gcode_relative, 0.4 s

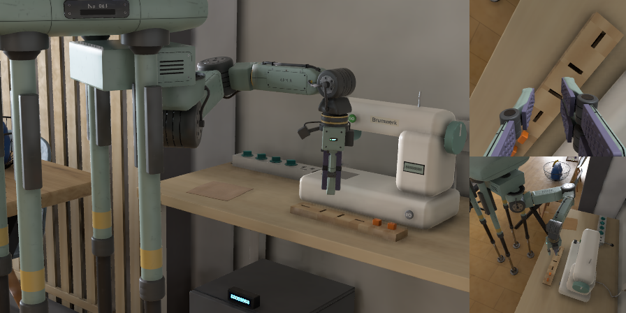R 603 -79 99, 0 1 -100, 61 79 0, 30. Base. Camera -487 -1468 589, 49 84 -24, 86 -51 1

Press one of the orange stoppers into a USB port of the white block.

G91 G1 X43.0 Y-74.8 Z-12.0 A0.1 B0.0 C-25.2 S30.2
